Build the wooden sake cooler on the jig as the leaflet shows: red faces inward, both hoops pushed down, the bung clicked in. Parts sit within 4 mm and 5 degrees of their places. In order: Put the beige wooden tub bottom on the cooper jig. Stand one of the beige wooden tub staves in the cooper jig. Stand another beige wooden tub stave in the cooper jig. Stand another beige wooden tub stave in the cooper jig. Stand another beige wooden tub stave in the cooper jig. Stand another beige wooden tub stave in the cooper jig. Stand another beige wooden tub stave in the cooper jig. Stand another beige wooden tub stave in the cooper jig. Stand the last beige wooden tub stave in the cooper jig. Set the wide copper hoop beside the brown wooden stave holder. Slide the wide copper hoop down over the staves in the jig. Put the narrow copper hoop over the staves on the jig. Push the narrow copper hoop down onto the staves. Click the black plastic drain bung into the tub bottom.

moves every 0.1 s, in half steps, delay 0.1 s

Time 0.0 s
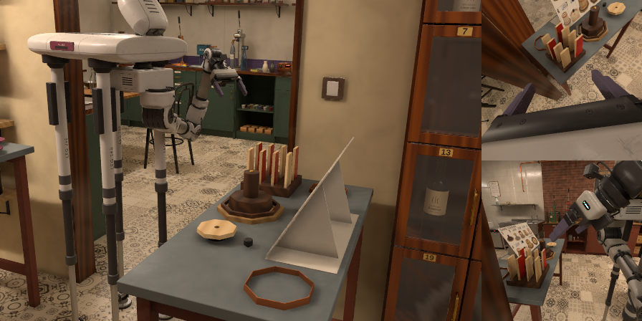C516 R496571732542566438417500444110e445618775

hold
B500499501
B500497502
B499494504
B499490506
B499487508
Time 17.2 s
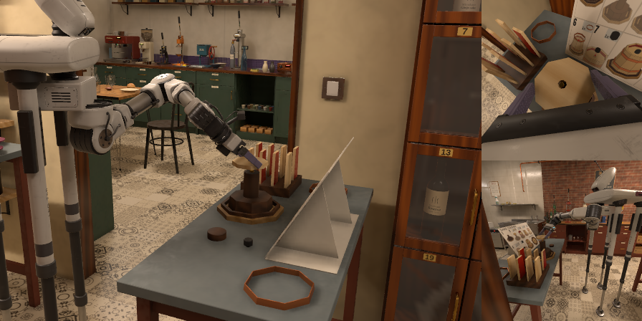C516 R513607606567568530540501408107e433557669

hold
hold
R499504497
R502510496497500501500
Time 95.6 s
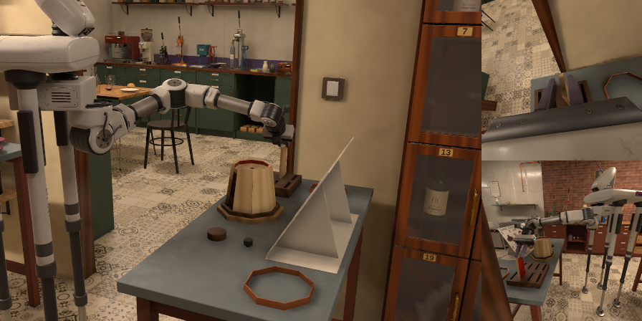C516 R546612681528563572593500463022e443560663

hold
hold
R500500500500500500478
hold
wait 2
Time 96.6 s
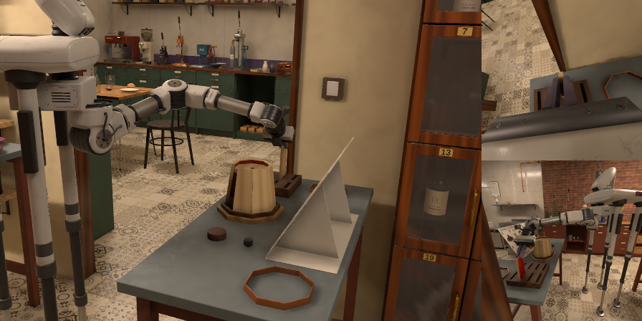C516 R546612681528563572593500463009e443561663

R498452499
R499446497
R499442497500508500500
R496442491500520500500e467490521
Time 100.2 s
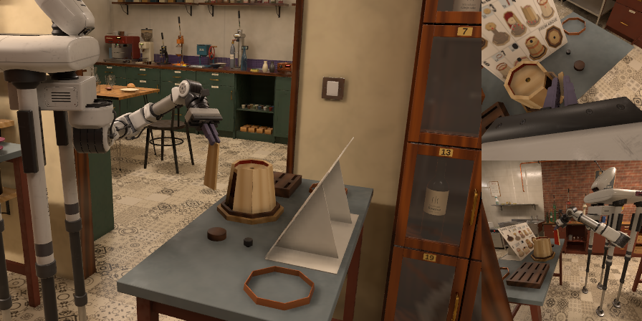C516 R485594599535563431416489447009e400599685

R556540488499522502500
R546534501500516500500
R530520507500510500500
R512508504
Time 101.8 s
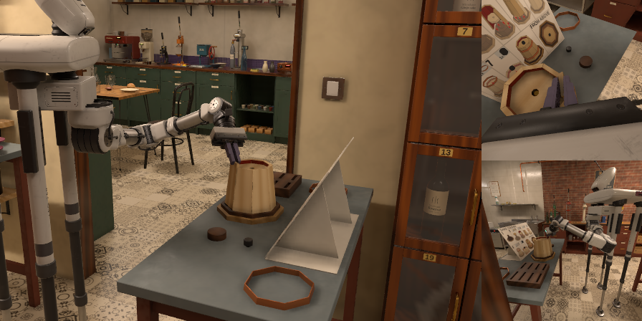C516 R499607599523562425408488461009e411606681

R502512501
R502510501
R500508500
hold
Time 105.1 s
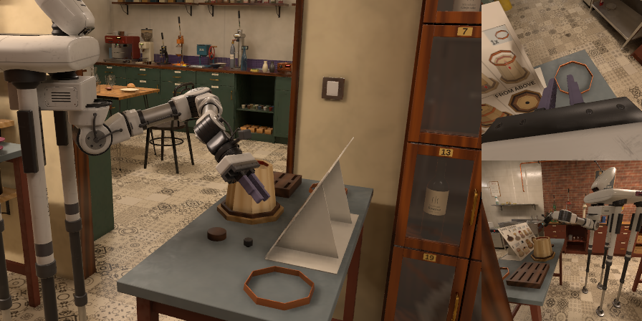C516 R517605507560563450445488418022e469562629

R511564418502486501500e532534399
R510568420502488501500e523534402
R509570421501488498500e517538401
R510574424501488498500
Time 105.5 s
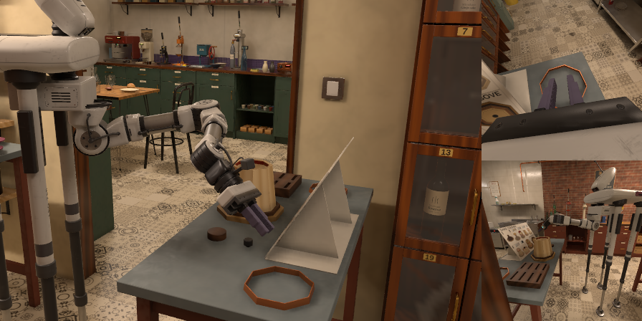C516 R519620487565563457454488412022e476571602

R509576426500488500500
R508578432502486501500
R507576438502486501500
R505562455500488500500
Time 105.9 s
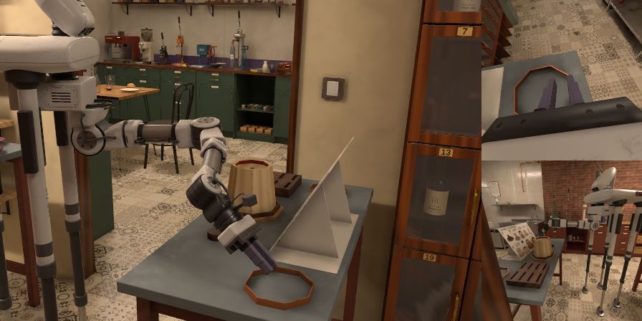C516 R521636472568563464462488408022e477582582

R504546475500488500500
R503526490
hold
hold
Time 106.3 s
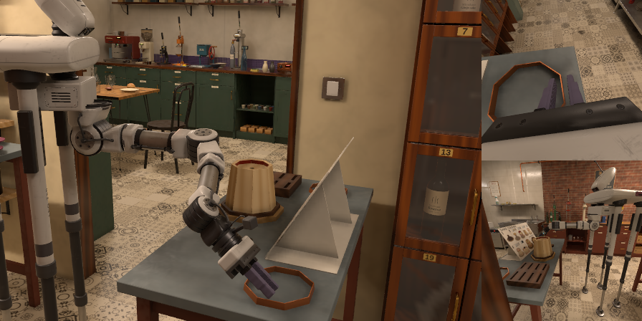C516 R521642468570563467467488406022e475587576

hold
hold
R499510502
R499518502501500498500
R502520501
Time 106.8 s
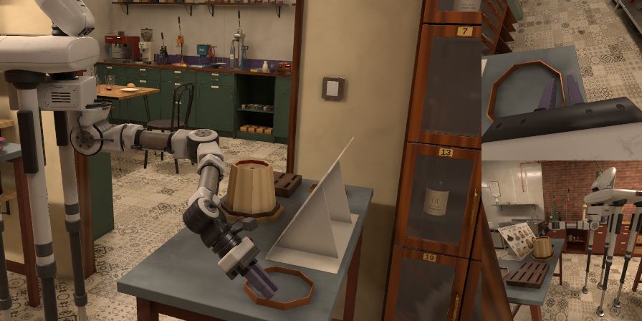C516 R521644469571563468467489406022e475588576

R500518500
R500516500
R500514500
R500510500
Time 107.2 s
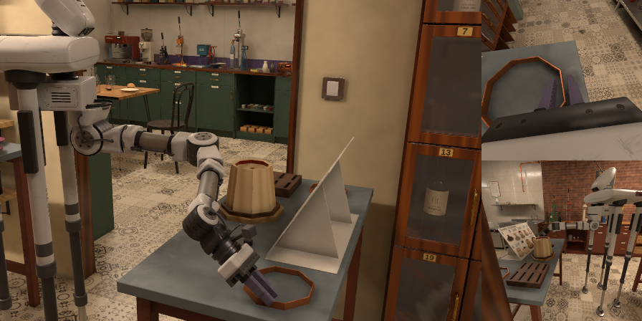C516 R521647469571563468467489406022e475590576

hold
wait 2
R502500501500500500478
hold
hold
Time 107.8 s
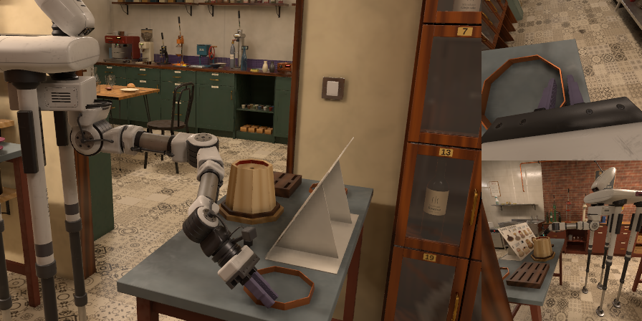C516 R521648469571563468467489406022e475590576

hold
hold
hold
R498486499e500482500
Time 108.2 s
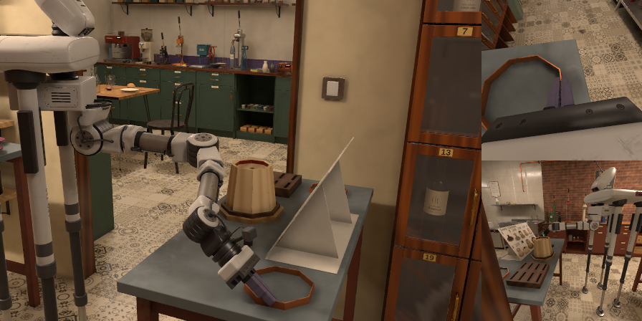C516 R521648469571563468467489406001e475590576

R498464499
R495436502
R486414506
R477400510
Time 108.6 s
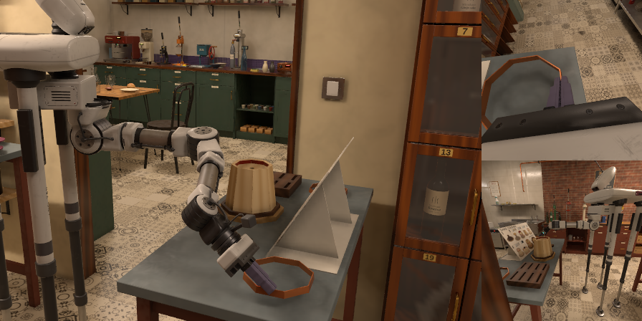C516 R520638469571563467467488406001e475585576

R465400520500502500500
R457408536e500438540
R454416550500502500500
R457426566
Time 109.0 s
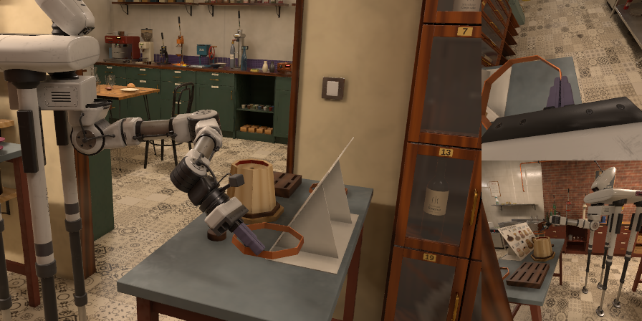C516 R512618475570563467466488407001e476573583

R464434578502502501500
R475444588502504501500
R485450596
R495454601501502498500
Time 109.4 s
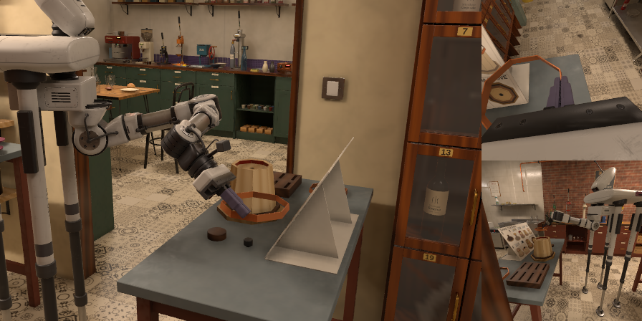C516 R505604492569563465464488407001e475564600

R503458603501504498500
R508464603e468484610
R514466604500502500500e460488608
R519470604500504500500e455500610
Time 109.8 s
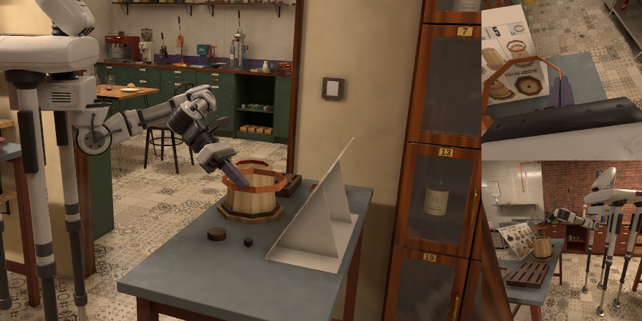C516 R506594517569563463462488408001e467559629

R522472606e451508605
R523476604502504501500e444508600
R523478604
R525480605501504498500
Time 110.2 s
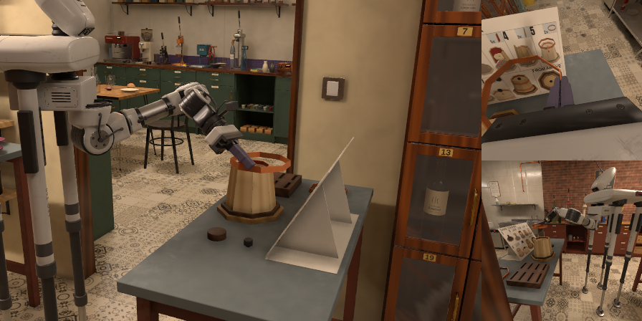C516 R510590537567563461459488409001e459561646

R527484606501504498500
R527488606500504500500
R527490606500506500500
R524494607
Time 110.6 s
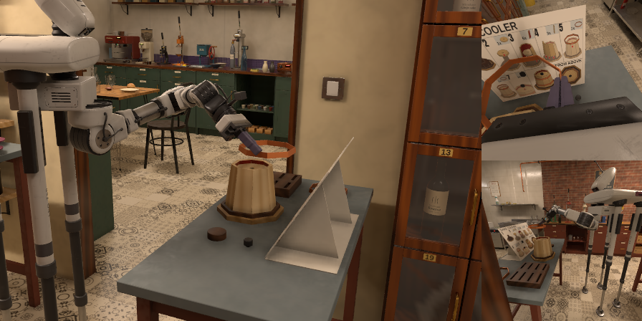C516 R516586562566563458455488411001e441569667

R524498607503504499500
R522502606503506499500
R521506608500506500500
R519512607500506500500
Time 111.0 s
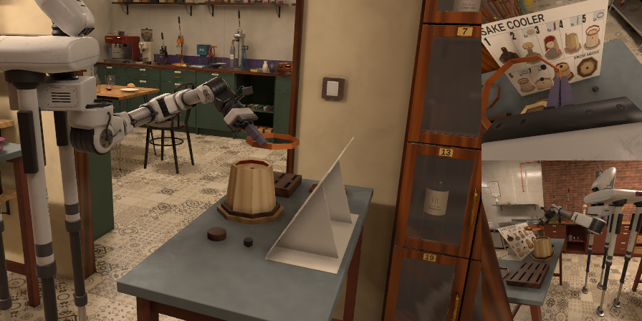C516 R520586582564563456452488413001e431575675

R518516606502508501500
R515520607503508499500
R513524606501508498500
R508532603500508500500
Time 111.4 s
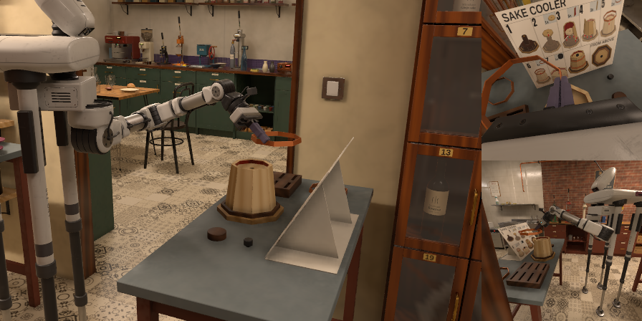C516 R524591608561563451446488417001e418588682

R504538601502508501500
R501544599502508501500
R497548597502508501500
R493556593501508498500
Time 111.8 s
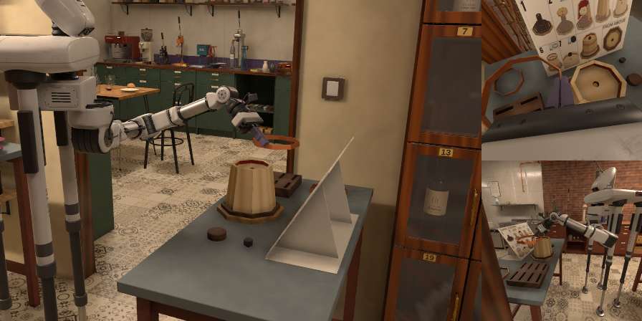C516 R524599627558563448442487420001e412596683

R488562588501508498500
R484568584502508501500
R480574578502508501500
R479582568502510501500
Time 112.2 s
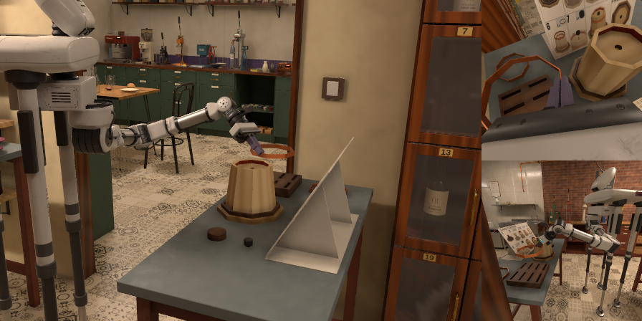C516 R522612646554563444436487424001e406606683

R477586558502510501500
R481578542500508500500
R488562523500506500500
R493540510
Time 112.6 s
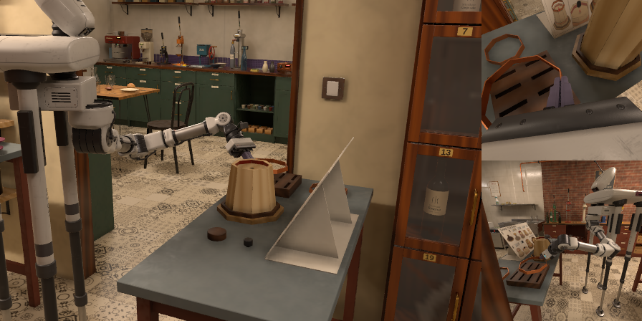C516 R517630656550562440431487429001e401615681

R496518503
hold
hold
hold
R501506498502502496500
